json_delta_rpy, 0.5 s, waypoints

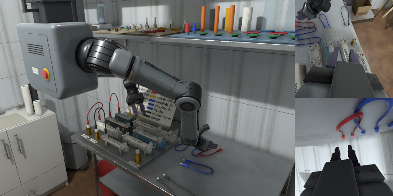R 601 -403 906, 83 -25 -50, 29 96 -1, 27. L 404 -42 1065, -30 -66 -69, -91 41 0, 36. Base. Camera -455 -899 1615, 69 64 -35, 67 -74 -3

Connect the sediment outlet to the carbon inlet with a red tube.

{"right": {"position": {"x": 55.3, "y": -16.2, "z": -41.6}, "rotation": {"roll": -0.3, "pitch": -0.7, "yaw": -3.0}}, "left": {"position": {"x": 0.2, "y": 0.2, "z": 0.1}}, "base": {"forward": 0.0, "left": 0.2, "turn_left": 0.0}}
